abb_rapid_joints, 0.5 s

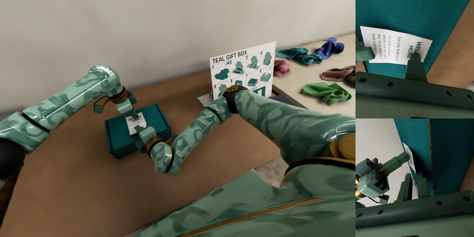R joints 75 22 -111 122 17 -106 49, 472 -3 100, 90 28 -34, -34 -2 -94, 12. L joints 83 9 -78 69 108 -100 0, 559 -8 94, 0 -19 -98, 100 3 -1, 0. Torso joints 279. Base. Head -25 52. Camera 158 -32 527, 56 -26 -79, -42 -91 0
T_ROB_R: MoveAbsJ [75.1,22.0,-110.9,122.1,16.7,-105.7,48.9], vmax, fine, tool0;
T_ROB_R: g_MoveTo 12.3;
T_ROB_L: MoveAbsJ [83.2,8.9,-77.8,68.9,108.3,-100.4,0.5], vmax, fine, tool0;
T_ROB_L: g_MoveTo 0.0;
Set_torso [279.1];
Set_base [0.0,0.0,0.0];
Set_head [-25.0,52.0];

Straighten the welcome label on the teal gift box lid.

T_ROB_R: MoveAbsJ [71.2,22.5,-108.6,128.4,18.6,-114.2,48.5], vmax, fine, tool0;
T_ROB_L: MoveAbsJ [82.7,8.5,-77.8,68.0,107.8,-100.0,-0.3], vmax, fine, tool0;
Set_head [-24.8,52.0];
